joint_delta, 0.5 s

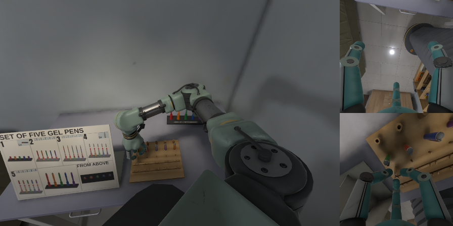R joints 72 41 -93 106 102 -95 -78, 459 -197 63, 0 0 -100, -99 12 0, 20, tips 0 -18 146, 16 9 146, -15 9 147. L joints 110 58 -82 126 -114 131 -66, 359 269 369, 0 0 -100, 0 -100 0, 142, tips 0 82 147, 71 -41 147, -71 -41 147. Torso joints 376. Base. Head -45 42. Camera 85 -58 668, 52 -52 -67, -71 -71 0

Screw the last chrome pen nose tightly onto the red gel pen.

R471493501479466521483499t500500500i499500500m501501499
